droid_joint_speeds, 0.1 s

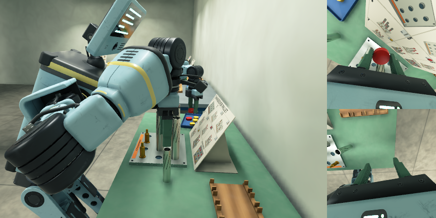R joints 134 79 -75 122 -67 116 -131, 342 -387 316, 0 1 -100, -1 -100 -1, 65. L joints 131 34 -104 83 103 -87 63, 572 212 197, 0 2 -100, 28 -96 -1, 45. Torso joints 426. Base. Camera 277 -885 542, 11 95 -29, 99 -11 2

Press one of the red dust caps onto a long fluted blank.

[0.05, -0.02, 0.05, -0.03, 0.04, 0.05, 0.01, 0.41, 0.31, -0.33, 0.00, 0.15, 0.27, -0.08, 0.37, 0.68, -0.018, 0.000, 0.000, 0.00]
